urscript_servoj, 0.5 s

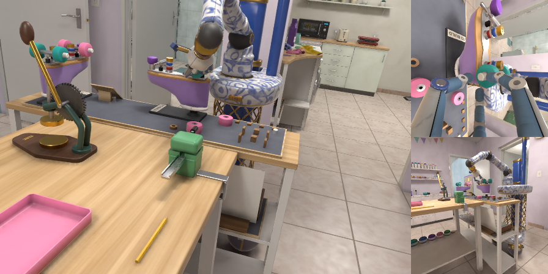R joints 14 52 25 73 -34 115 -146, 444 -87 1010, -75 -37 -55, -66 48 58, 29, tips 0 -22 146, 20 11 146, -20 12 147. Torso joints 542. Base. Camera 1567 248 1246, -90 -22 -39, -27 96 10
servoj([0.2390, 0.9069, 0.4323, 1.2745, -0.5889, 2.0097, -2.5405])
rq_move(202)
set_thumb([0.000, -0.022, 0.146])
set_index([0.020, 0.011, 0.146])
set_middle([-0.020, 0.012, 0.147])
set_torso([0.542])
set_base([0.000, 0.000, 0.0000])

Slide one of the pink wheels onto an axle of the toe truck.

servoj([0.0915, 0.9775, 0.3362, 1.1646, -0.5931, 1.9672, -2.1626])
rq_move(123)
set_thumb([0.000, -0.047, 0.147])
set_index([0.041, 0.023, 0.146])
set_middle([-0.041, 0.024, 0.146])
set_base([0.000, 0.000, 0.0004])
